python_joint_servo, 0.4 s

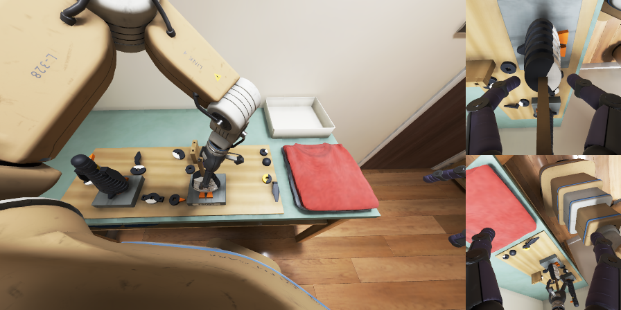R joints 134 54 -116 108 -84 40 -26, 333 -319 1064, -10 26 -96, -97 17 15, 126, tips 0 -74 146, 0 74 147. L joints 119 -2 -131 110 -63 27 -150, 306 208 912, -14 37 -92, -93 -36 0, 63, tips 0 40 146, 0 -39 146. Torso joints 496. Base. Head 20 52. Camera 92 24 1358, 58 21 -79, 34 -94 0
right.servo_j([2.346, 0.937, -2.017, 1.882, -1.460, 0.705, -0.450])
right.gripper.move(0.126)
right.move_thumb(0.000, -0.074, 0.146)
right.move_index(0.000, 0.074, 0.147)
left.servo_j([2.080, -0.026, -2.291, 1.912, -1.097, 0.466, -2.613])
left.gripper.move(0.063)
left.move_thumb(0.000, 0.040, 0.146)
left.move_index(0.000, -0.039, 0.146)
torso.move(0.496)
base.move(0.000, 0.000, 0.000)
head.move(0.351, 0.907)

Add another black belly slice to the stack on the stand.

right.servo_j([2.347, 0.935, -2.016, 1.882, -1.461, 0.706, -0.448])
left.servo_j([2.178, 0.051, -2.280, 1.977, -1.100, 0.550, -2.556])
left.move_index(0.000, -0.040, 0.146)
head.move(0.348, 0.907)
